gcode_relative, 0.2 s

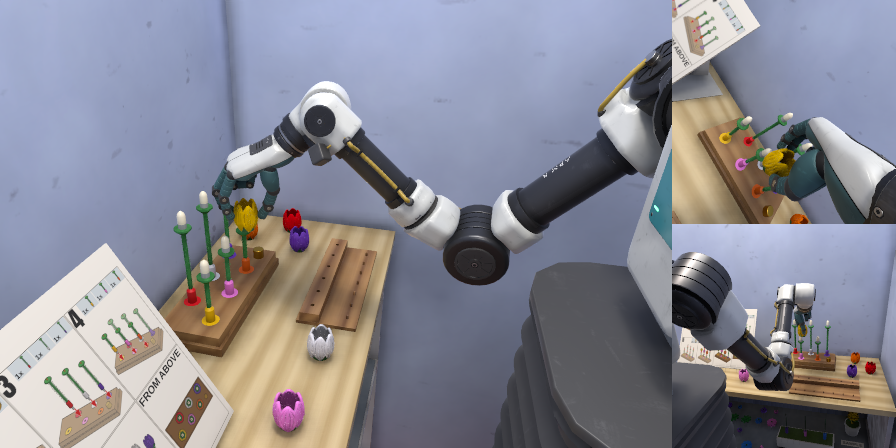R 584 -268 203, 20 -10 -98, 91 38 14, 37, tips 15 20 124, 24 72 125, 6 72 125, -10 41 62, -21 40 56. Base. Camera 292 452 597, 16 -86 -48, -98 -20 3

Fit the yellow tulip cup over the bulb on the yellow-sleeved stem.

G91 G1 X17.6 Y41.8 Z10.3 A-0.4 B-0.2 C4.3 S22.0
M100 (thumb) -0.1 1.4 -0.8
